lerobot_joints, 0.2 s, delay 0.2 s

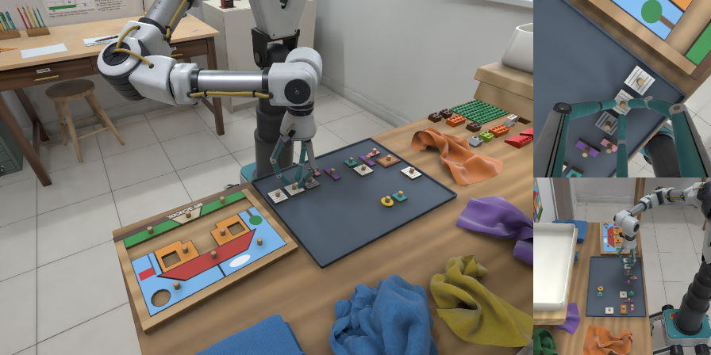R joints 41 52 -54 112 -120 93 44, 414 -200 762, 0 0 -100, -100 -9 0, 22, tips 0 -18 200, 15 9 199, -15 8 200. Torso joints 350. Base. Camera 912 -582 1288, -66 39 -64, 52 86 -1
{"j1.pos": 41.0, "j2.pos": 52.1, "j3.pos": -53.9, "j4.pos": 111.6, "j5.pos": -119.7, "j6.pos": 93.4, "j7.pos": 43.9, "grip.pos": 13, "thumb_x.pos": 0.0, "thumb_y.pos": -17.7, "thumb_z.pos": 199.5, "index_x.pos": 14.9, "index_y.pos": 8.8, "index_z.pos": 199.2, "middle_x.pos": -14.9, "middle_y.pos": 8.5, "middle_z.pos": 199.6, "t1.pos": 350.2, "forward.pos": 0.0, "left.pos": 0.0, "turn_left.pos": 0.0}

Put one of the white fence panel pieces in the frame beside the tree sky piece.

{"j1.pos": 39.8, "j2.pos": 51.8, "j3.pos": -54.6, "j4.pos": 110.3, "j5.pos": -121.1, "j6.pos": 91.5, "j7.pos": 43.3, "grip.pos": 4, "thumb_x.pos": 0.0, "thumb_y.pos": -10.3, "thumb_z.pos": 199.5, "index_x.pos": 9.2, "index_y.pos": 5.9, "index_z.pos": 199.2, "middle_x.pos": -8.2, "middle_y.pos": 4.7, "middle_z.pos": 199.7, "t1.pos": 350.2, "forward.pos": 0.0, "left.pos": 0.1, "turn_left.pos": 0.0}
